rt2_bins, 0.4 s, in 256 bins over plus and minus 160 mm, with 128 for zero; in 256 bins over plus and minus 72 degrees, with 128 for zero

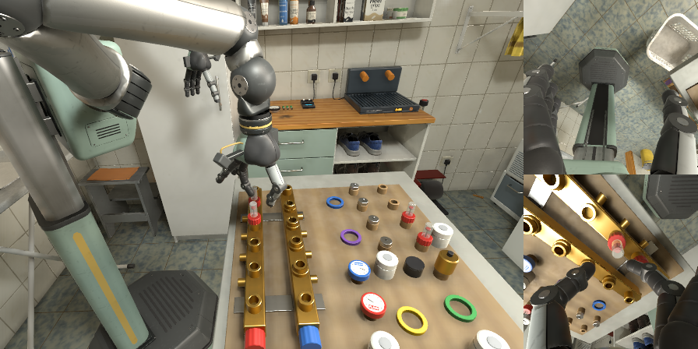R 185 -546 152, 0 0 -100, -5 100 0, 38, tips 0 -29 144, 23 102 129, 0 27 147, -23 102 129. L 408 -46 239, 0 0 -100, 0 -100 0, 126, tips 0 76 145, 23 -74 147, 0 -74 147, -23 -74 147. Base. Camera -132 -881 482, 60 61 -52, 70 -71 -4

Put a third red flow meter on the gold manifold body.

0 182 85 146 128 128 163 177 128 128 128 128 128 128 128 128 128 128 128 128 128 128 128 128 128 128 0 128 128 128 128 128 128 128 128 128 128 128 128 128 128 128
